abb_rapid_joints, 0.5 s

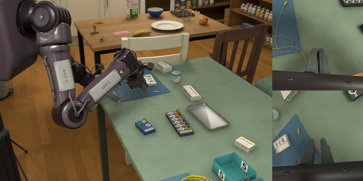R joints -23 13 38 124 -57 -64 -55, 393 -443 101, 50 -27 -82, -87 -10 -49, 12. L joints 64 -10 -115 77 -10 -25 -97, 359 -318 41, 25 -73 -64, -94 -33 0, 3. Torso joints 773. Camera -760 -753 731, 84 26 -48, 28 -96 -2
T_ROB_R: MoveAbsJ [-22.6,12.9,37.5,124.2,-57.1,-64.5,-55.1], vmax, fine, tool0;
T_ROB_R: g_MoveTo 12.0;
T_ROB_L: MoveAbsJ [63.7,-9.7,-114.6,76.5,-9.7,-25.4,-96.8], vmax, fine, tool0;
T_ROB_L: g_MoveTo 2.7;
Set_torso [773.4];

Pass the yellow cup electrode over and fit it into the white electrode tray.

T_ROB_R: MoveAbsJ [-21.2,10.5,39.6,124.3,-60.6,-63.0,-52.9], vmax, fine, tool0;
T_ROB_L: MoveAbsJ [67.2,-10.5,-115.4,76.4,-11.4,-22.8,-85.4], vmax, fine, tool0;
T_ROB_L: g_MoveTo 0.0;
Set_torso [774.4];
